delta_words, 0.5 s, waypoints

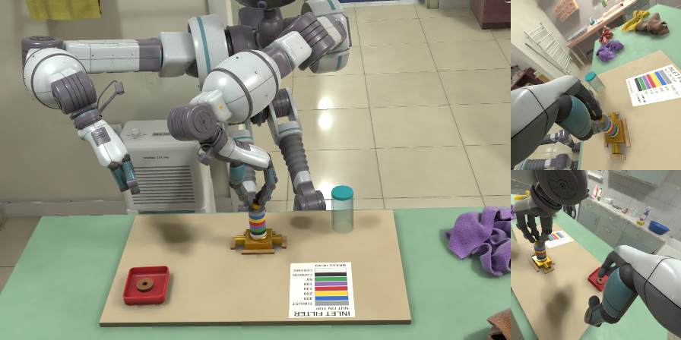R -359 901 1367, 21 97 8, 37 -1 -93, 30, tips 24 24 133, 25 93 135, 8 54 93. L -74 949 1353, 1 100 1, -96 1 -29, 10, tips 21 -43 152, 33 -73 153, 9 -74 154. Camera 1103, -4 54 84, 100 8 0

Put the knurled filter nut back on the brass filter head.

R right 1 down 1 near 1 open 1t500500500i500500500m500500499 L right 3 down 2 near 1 tipaway 0 close 9t501493498i500502500m500506498
